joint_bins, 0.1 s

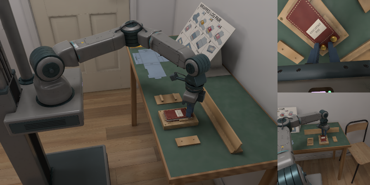R joints -20 82 -88 86 -98 -88 154, 607 -209 50, 1 0 -100, 64 77 0, 21. Torso joints 474. Base. Camera 252 -886 715, 16 78 -61, 98 -20 0

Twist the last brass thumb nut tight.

128 128 128 128 128 128 128 65 128 128 128 128
